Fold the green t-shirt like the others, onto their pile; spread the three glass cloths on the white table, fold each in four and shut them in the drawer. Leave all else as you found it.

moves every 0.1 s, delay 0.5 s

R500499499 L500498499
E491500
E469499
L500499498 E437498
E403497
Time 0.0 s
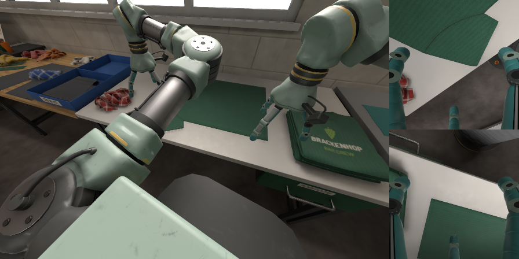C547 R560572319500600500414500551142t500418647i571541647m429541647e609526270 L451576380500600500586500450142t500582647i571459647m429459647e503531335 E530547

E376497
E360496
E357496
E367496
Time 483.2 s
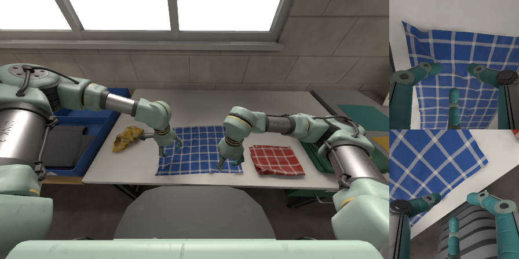C549 R532627315500600498527498404048t500468647i527516646m472516646e602574309 L470631337502600510440493580047t500532647i527484646m472484646e407541317 E500549

R484505499500525499500e483510505 L515500531503513501500
R483506499500525499500e483506506 L518502531503513502500
R482506499500525499500e482505506 L521502531503514502500
R482507499499525499500e482505506 L523504530503514502500
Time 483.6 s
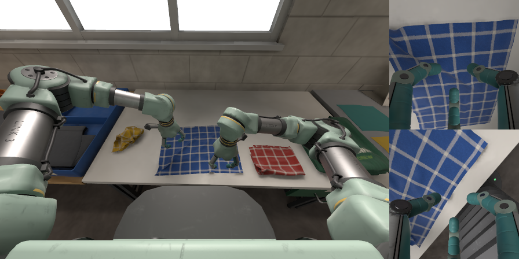C549 R527629316500600496495496400048t500468647i527516646m472516646e596579311 L474630349502599512454490588047t500532647i527484646m472484646e412544319 E500549

R481508499499525499500e481505506 L525505530504514502500
R481509499499525499500e481504506 L527506530504513502500
R480509498499525499500e480504506 L528508530504513502500
R479509499499525499500e480506505 L530508530503513502500
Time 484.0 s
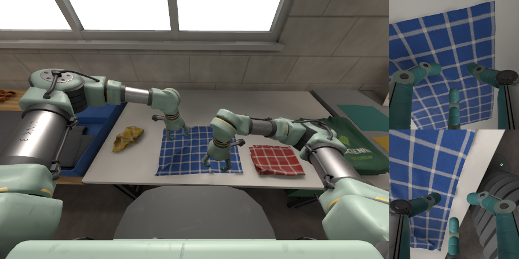C549 R522631316500600496471496404048t500468647i527516646m472516646e592582312 L478631358503599514465488593047t500532647i527484646m472484646e416546321 E500549

R478510499499525499500e479505505 L532510530503514502500
R478510499499526499500e479507504 L534510530503514502500
R478511498500525498500e479504505 L534511529504513502500
R481510498500521499500e482505503 L529510524503511501500
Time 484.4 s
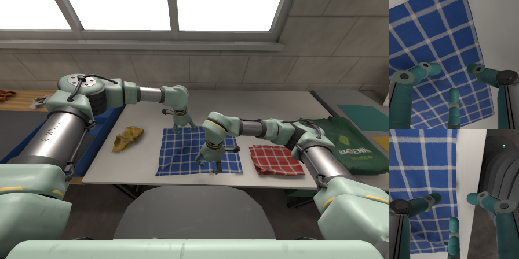C549 R516634316500600495445496416048t500468647i527516646m472516646e586583314 L486633369503599517480484597047t500532647i527484646m472484646e426551324 E500549

R485507498500517499500 L523508518503509501500
R490503499 L514505510
hold
R497500499500502500500
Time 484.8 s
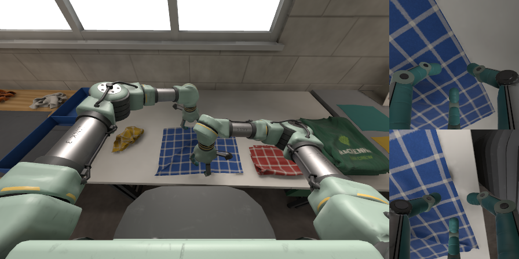C549 R509637316500600493424496435048t500468647i527516646m472516646e580585316 L497636379503598519496481598047t500532647i527484646m472484646e440557325 E500549

L500498499
hold
R500499499
hold
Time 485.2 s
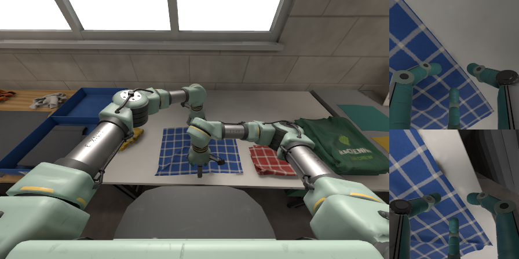C549 R505640315500600493413497450048t500468647i527516646m472516646e574586316 L504640385504598521506479598047t500532647i527484646m472484646e452563325 E500549

hold
L499497499
hold
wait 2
R500505499 L499504498
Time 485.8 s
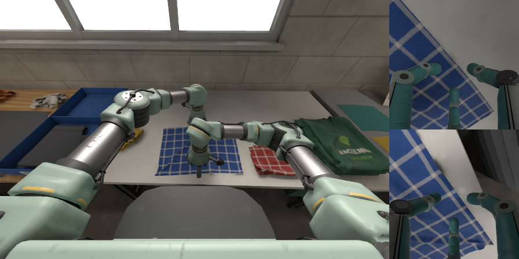C549 R504640315500600493413497451048t500468647i527516646m472516646e574587316 L505640385504598521506478597047t500532647i527484646m472484646e454563325 E500549

R499511499e500503499 L499511498
R499517499e500502499 L498517497
R499517499 L498518497
R499515499 L498515497
R499512499 L499511498
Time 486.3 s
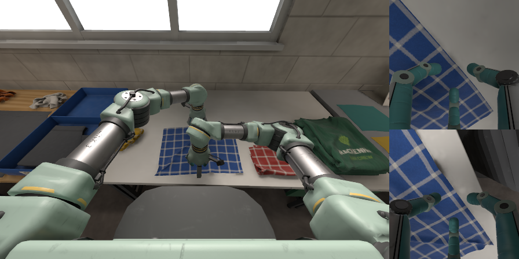C549 R504640315500600493413496451048t500468647i527516646m472516646e574587316 L504639386504598521506478597047t500532647i527484646m472484646e454563325 E500549

R500508499 L499508498
R500505499 L500505498
L500502498
hold
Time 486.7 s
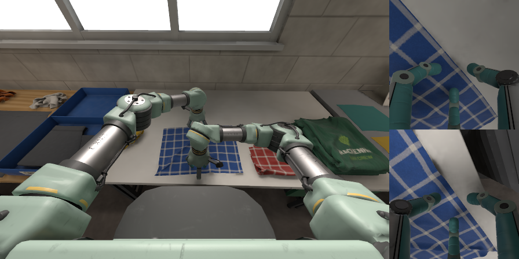C549 R504645315500600493413497451048t500468647i527516646m472516646e574588316 L504645385504598521506479598047t500532647i527484646m472484646e454566324 E500549

hold
Rt500505500i496498500m504498500 Lt500495500i496502501m504502501
R500500500 L499500497
Lt500495500m504502500
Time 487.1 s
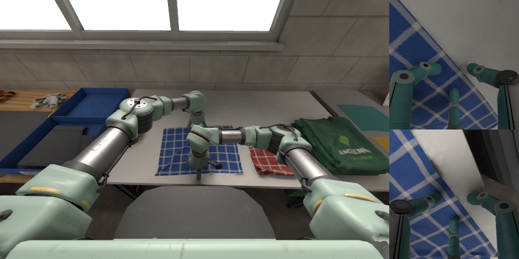C549 R504649315500600493413497451048t500468647i527516646m472516646e574589315 L504648385504598521506478597047t500532647i527484646m472484646e455569324 E500549

R500500501t500504500i497498500m503498500 L499500496t500495500i495502500m505503500
Rt500504500i497498500m503498500 Lt500495500i495502500m505503500
R500500501t500504500i497498500m503498500 L500500496t500495500i495502500m505503500
R500500501t500504500i497498500m503498500 Lt500495500i496501500m505503500
R500500501t500504500i497498500m503498500 L499500497t500495500i496501500m505503500
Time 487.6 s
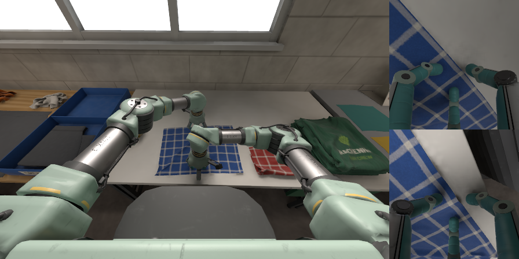C549 R504649316500600493413497451042t500472646i525515646m474515646e574589315 L504648385504598521506479597041t500528647i525486647m475485647e455569324 E500549

R499500502t500504501i497498501m503498501 L499500497t500495500i496501500m505503500
Rt500504501i496498501m503498501 L499500496t500495500i496502501m505502500
R499500501t500504500i496498500m503498500 Lt500495500i496502501m505502500
R500501501t500505500i495497499m504498500 L499499496t500495500i496502500m505502500
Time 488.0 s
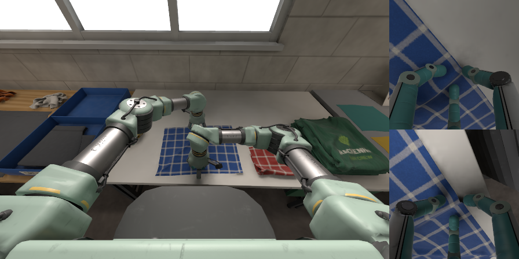C549 R504649316500600493413497451033t500476646i521513646m478513646e574589315 L504648385504598521506479597029t500522647i520489646m480489647e454569324 E500549

R500501501t500505500i495497499m504498500 Lt500495500i495502500m505503500
R500500501i495497500 L499500497t500495500i495502500m505503500
R500500501t500504500m503498500 L499500497t500495500i495502500m505502500
R500500501t500504500i496497500m503497500 L499500496t500494500i495502500m506503500
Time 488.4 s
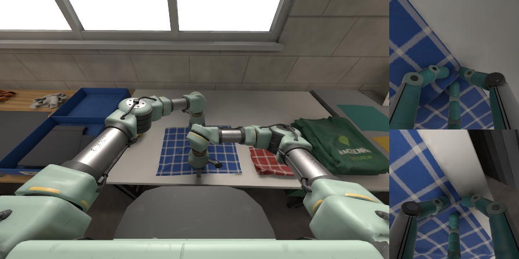C549 R504649317500600493413497451024t500482647i518511647m482511646e574589316 L504648384504598521506478597018t500516647i516492646m485492647e454569324 E500549

R500500501t500504501i495497500m503497501 Lt500493499i496501499m506503499
R500500501t500504500m503497500 L499501496t500498499i498500499
Rt500505500i495497499m504497500 Lt500488494i486507493m514507492
R500501500t500506500i494496499m504497500 Lt500480488i477513485m524513483
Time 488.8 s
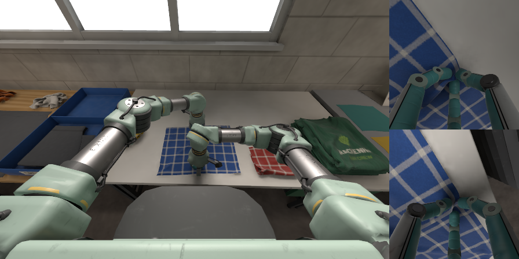C549 R504649318500600493413497451013t500488646i513508646m486509646e574589316 L504648383504598521506478597007t500511647i511494647m490495647e453569324 E500549

Rt500501500i498498499m505497500 Lt500473483i470516477m531516475
Rt500500499m506496499
Rt500507496i492494495m506495496 Lt500474484
Rt500516492i482489488m516490489 Li472516478
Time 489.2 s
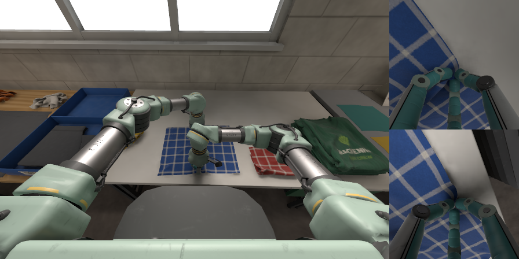C549 R504649318500600493413497451005t500492647i509506648m490506647e574589316 L504648383504598522506478597005t500510649i511494648m491496649e452568324 E500549

Rt500523487i473484480m524485481
Rt500525485i471482477m527483478
hold
hold
R500497499 L500497498
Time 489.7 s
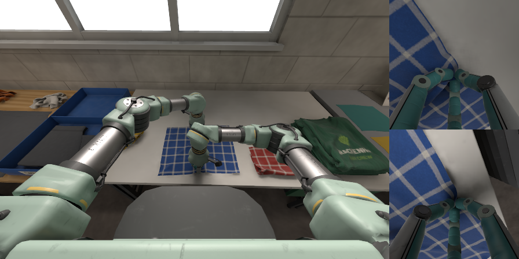C549 R504648319500600493413496451003t500492648i509506648m492506648e574589316 L504648383504598522506478597003t500509648i509495647m491496648e452568324 E500549

R500493499 L500492498
R500485499 L500485498
R500478499 L500478498
R499474499 L499474497
R499474499 L499473498
R499477499 L499476498
R500482499 L500481499
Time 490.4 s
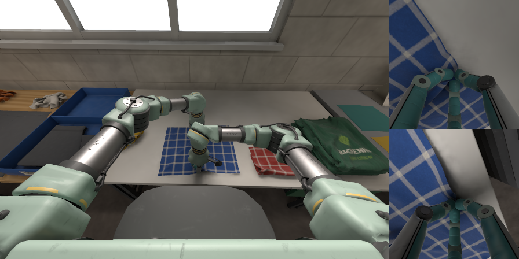C549 R504648318500600493413497451001t500494647i508506648m493506647e574589316 L504647382504598521506478597003t500508648i509495647m492496648e452568324 E500549

R500488499 L500488499
hold
hold
hold
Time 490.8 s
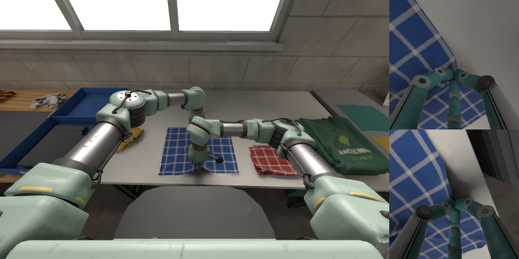C549 R504640318500600493413497451001t500494647i508506648m492506647e574584317 L504640382504598522506478597003t500508648i509495647m492496648e450563325 E500549

L499498498
hold
hold
hold
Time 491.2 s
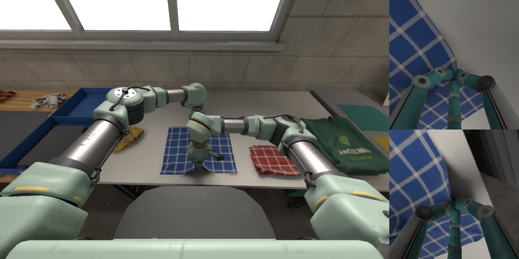C549 R504637318500600493413497451001t500494647i508506648m492506647e574581318 L504637382504598521506478597003t500508648i509495647m492496648e449561325 E500549

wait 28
R500492499 L500491499
R500484499 L500484499e503491501
R499473499 L500472499e501481501
R499465499 L499464498e498478501
R499459498 L499458498e498476501
R500457498e499481506 L499457498e499477500
R500456499e498472507 L500456498
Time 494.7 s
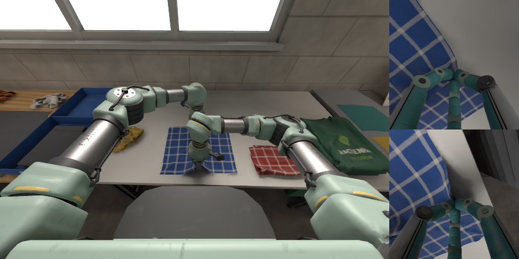C549 R504636318500600493413497451001t500494647i508506648m492506647e574581319 L504636382504598521506478597003t500508648i509495647m492496648e449561325 E500549

R500456499 L499456498
R500456499 L500456499
R499456499 L499455499
R499456499 L500456498
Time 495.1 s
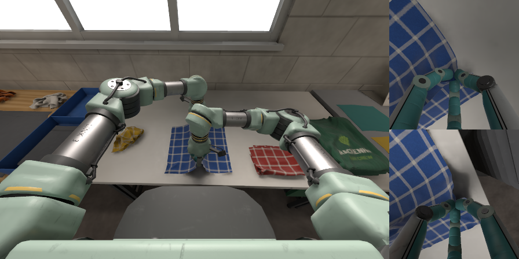C549 R504627318500600493413497451001t500494647i508506648m492506647e574575320 L504627382504598522506478597002t500508648i509495647m492496648e448553325 E500549

R499456499 L500455498
R500456498 L500456498
R501458499500499500500 L499458499500499500500
R506469502501493499500 L496469501500494498500
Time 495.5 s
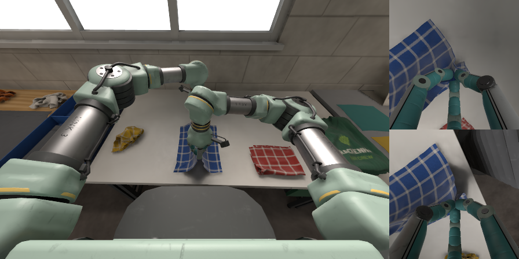C549 R504612318500600493413497451001t500494647i508506648m492506647e573566323 L504612382504598522506478597002t500508648i509495647m492496648e447544325 E500549

R512481507503487498500 L491481504501488496500e498488498
R520491512504483497500 L486491509501484495500e494494498
R526495517504481496500 L481495512502481494500e491498500
R529497520505480496500 L480497512502481494500
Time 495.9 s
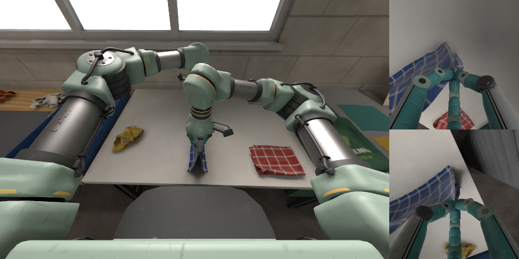C549 R504599318500600493413497451001t500494647i508506648m492506647e572556324 L504598382504598521506478597002t500508648i509495647m492496648e447537324 E500549

R529497521505480496500 L480497510502480494500
R527497521505479497500 L482497507502480494500
R526497521505480497500 L483497506502480494500
R525497522505480497500 L484497504502481494500
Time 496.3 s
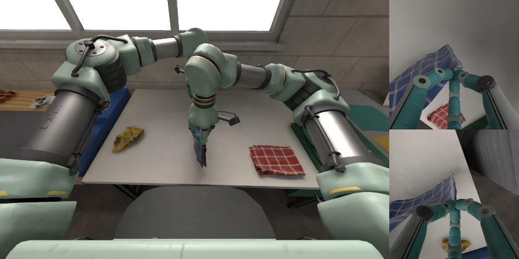C549 R507591320502600496419499442001t500494647i508506648m492506647e574547323 L502591384505597522495478597002t500508648i509495647m492496648e446532323 E500549

R524497523505480496500 L485497503502481494500
R524497525505479496500 L485497502502481494500
R523497526505479496500 L486497501502480494500
R522497527505480496500 L486497500502480494500
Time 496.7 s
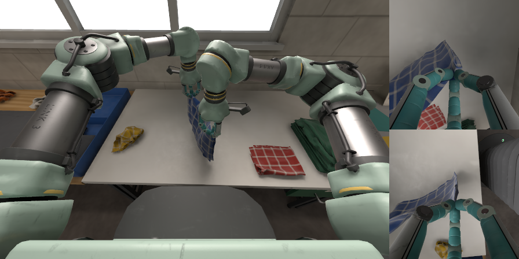C549 R517590327506600502434505425001t500494647i507506647m492506647e582541320 L496590388506596526473477593002t500508648i509495647m492496648e441531323 E500549

R522497528505480496500 L487496499502480494500
R521497529505480496500 L488497498501481494500e493493497
R520497530505480497500 L489497497501481494500e494493497
R519497531505479497500t500524484 L491497497501481494500
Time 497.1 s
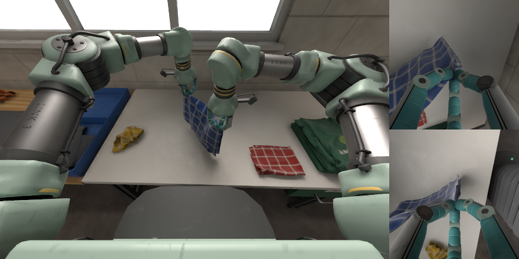C549 R525590336509599509453512413001t500494648i507506647m492506647e588537318 L491590390507595529452478585002t500508648i509495647m492496648e437530322 E500549

R518497531505479497500 L492497496502480494500
R517497532505480496500 L492497495502480494500
R516497533505480496500 L493497494502480494500
R514497533505480496500 L494496494502481494500
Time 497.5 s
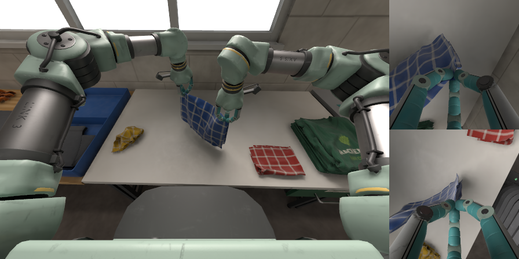C549 R532589345510598516474518405001t500494648i507506647m492505647e593534315 L487589390506594532433480571002t500508648i509495647m492496648e433528321 E500549

R513497534505480497500 L495497493501481494500
R512497534505480497500 L497497493501481494500
R512497535505480497500 L498497493502480494500
R510497535505479497500 L500497492502480494500
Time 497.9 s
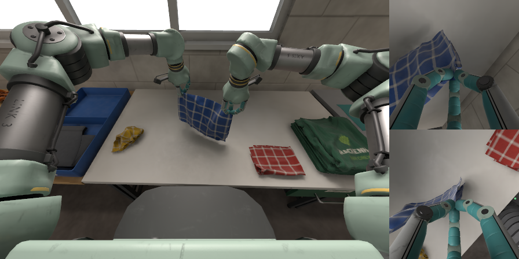C549 R538589356509597523498523403001t500494648i506507647m492505647e597533313 L484589389505593535418484554002t500508648i509495647m492496648e430524320 E500549

R509497534505480497500 L501497492502481494500
R507497529505483497500 L501497493501484495500
R505497523504486498500 L501497494501487496500
R502497514
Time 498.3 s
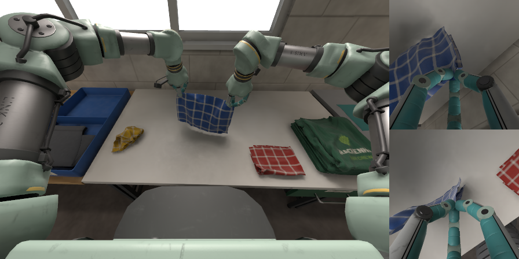C549 R543588368506595529520528406001t500494648i506507647m491505647e598533312 L482588388503593538407489535002t500508648i509496647m492496648e429521319 E500549

R500498507502496499500 L500498497
hold
hold
hold
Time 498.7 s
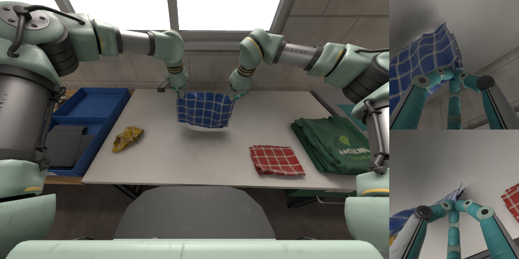C549 R546588380502593535543531415001t500494648i506507647m491505647e598534312 L483587386501592540401495513002t500508648i509496647m492496648e429518317 E500549

hold
hold
hold
hold
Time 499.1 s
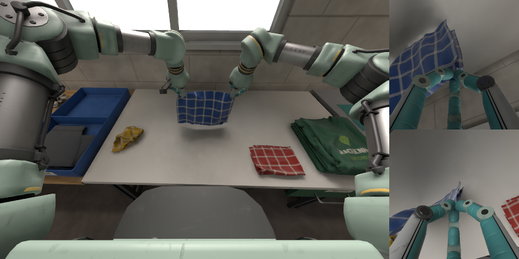C549 R546587383501593537548532418001t500494648i505507647m491505647e597534313 L483587385500591540400497508002t500508648i509496647m492496648e429517317 E500549

hold
hold
hold
hold
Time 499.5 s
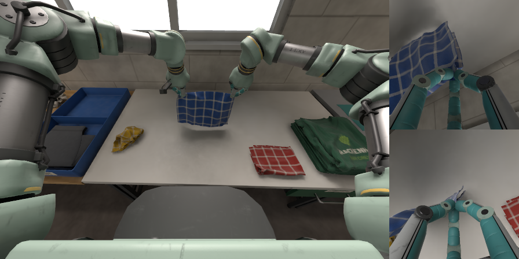C549 R546587383501593537548532418001t500494648i505507647m491505647e597535313 L483587385500591540400497508002t500508648i509496647m492496648e430517317 E500549

hold
R500498498500499500500
hold
hold
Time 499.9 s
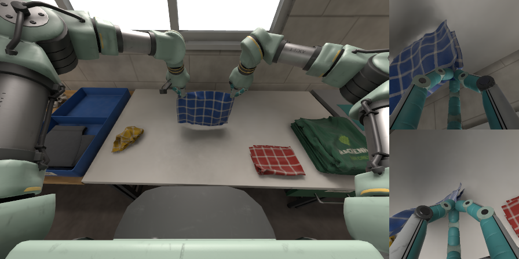C549 R546587383501593537548532418001t500494648i505507647m491505647e597535313 L483587385500591540400497508002t500508648i509496647m492496648e430517317 E500549

hold
hold
hold
hold
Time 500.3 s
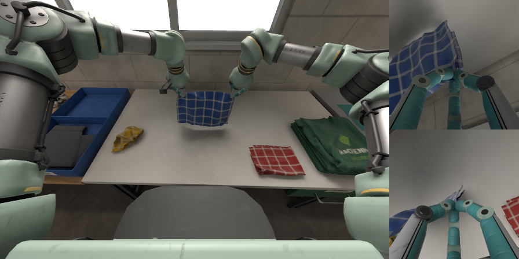C549 R546587383501593537548532418001t500494648i505507647m491505647e598535313 L483587385500591540400497508002t500508648i509496647m492496648e430517317 E500549

hold
hold
hold
hold
hold
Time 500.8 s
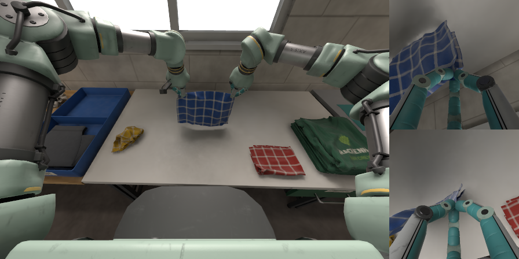C549 R547587383501593537548532419001t500494648i505507647m491505647e598535312 L483587385500591540400497508002t500508648i509496647m492496648e430517317 E500549

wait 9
R501502503 L499502502
R502507507 L499507506501499500500e507508505
R505515512501500500500 L499515512e509516508
R506522514 L499522515e509521509
R506528513 L499528513501500499500e507525510
R505531507501500500500 L499531507
R502530497 L499530496
R501528486 L499528486500500500500
R499525477500500500500 L499525478
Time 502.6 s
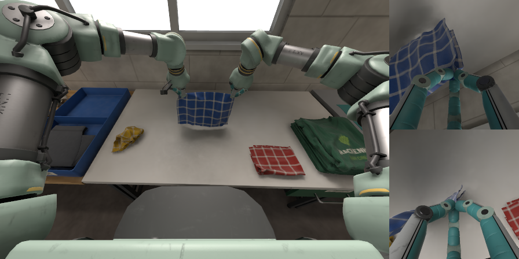C549 R547590385501593537548532419001t500494648i505507647m491505647e597536313 L483589387500591541400497507002t500508648i509496647m491496648e431519318 E500549

R499523473499500500500 L499524473
R499523472 L499524472499500500500
R499524473498500500500 L498524472
R499524473 L498524473498500500500
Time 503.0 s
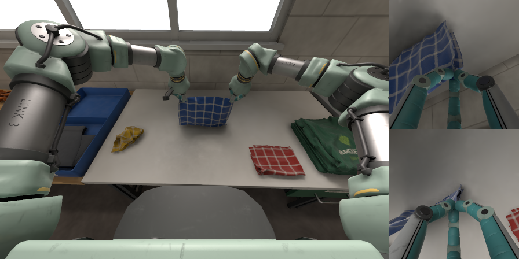C549 R549600388501592538548533419001t500494648i505507647m491505647e597542314 L483599390500591541400497507002t500508648i509496647m491496648e432525320 E500549

R498524473 L498524472
R498523472499500500500 L499523472498500500500
R498522472499500500500 L499523471
R499522471 L499523471
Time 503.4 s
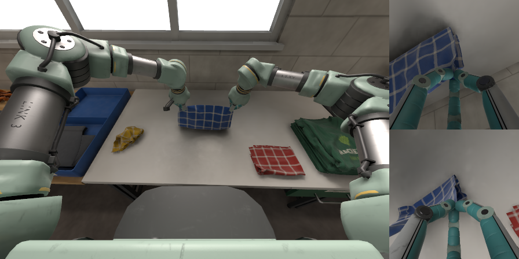C549 R549608381501593538548533419001t500494648i505507647m491505647e601547312 L483608384500591541400497507002t500508648i509496647m491496648e429527321 E500549

R499522471499500500500 L499522471499500500500
R499522471498500500500 L498522471e493519503
R499522471 L498522471498500500500
R498521471 L498521471
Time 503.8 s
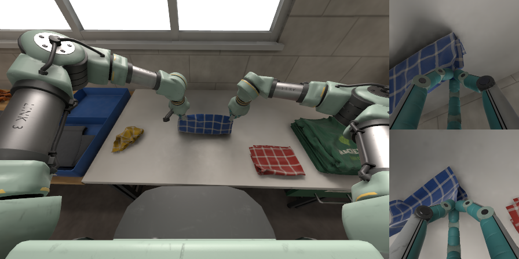C549 R549616373501593537548532418001t500494648i505507647m491505647e605551310 L482616375500592540400497507002t500508648i509496647m491496648e428529321 E500549

R498521470499501500500 L499520470
R498520469499502501500 L499520469499500500500
R499519469498503501500 L499520469
R499518469498503501500 L499520469498500500500
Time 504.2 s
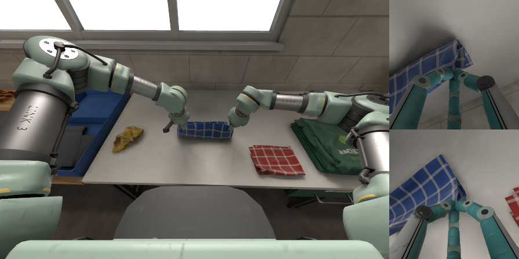C549 R549624364501594535548531418001t500494648i505507647m491505647e608555308 L482624366500592539400497507002t500508648i509496647m492496648e426532321 E500549

R499518469498503501500 L499519469
R498518468499503501500 L498518468498500500500
R498517468499504501500 L498517467
R498516467498504502500 L498515467498500500500
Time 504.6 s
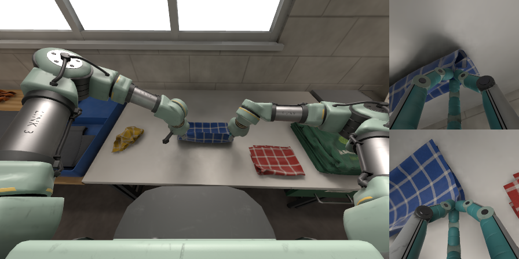C549 R548631355501594534547530417001t500494648i505507647m491505647e610560306 L482631357500593537400497507002t500508648i509496647m492496648e425537322 E500549

R499514466498505502500 L499515466498500500500e497521501
R499513465497506502500 L499513466497500500500e493526500
R499512466497506502500 L499512466e496525500
R498508471497506502500 L498508471497500500500e499517500
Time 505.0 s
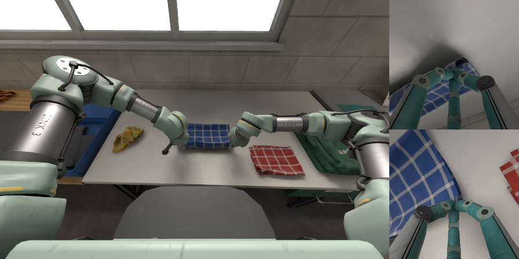C549 R548638345501595532544529415001t500494648i505507647m491505647e612564304 L482638347500593536400497507002t500508648i509496647m492496648e425541323 E500549

R498505476498505501500 L498505476e500510501
R499502485 L499502485e502505500
R499501491499502500500 Le502503500
hold
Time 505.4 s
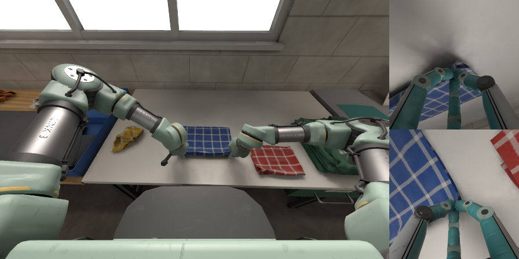C549 R548642335500595530538528412001t500494648i506507647m491505647e614568302 L482642337500594533400497508002t500508648i509496647m492496648e425546323 E500549

L499499498
hold
hold
hold
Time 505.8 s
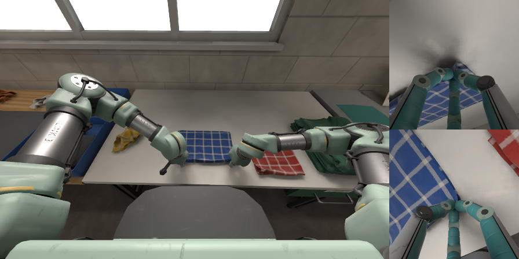C548 R548646326501596528533526409001t500494648i506507647m491505647e614572300 L481646328500595531400497508002t500508648i509496647m492496648e425551324 E500549

hold
hold
hold
hold
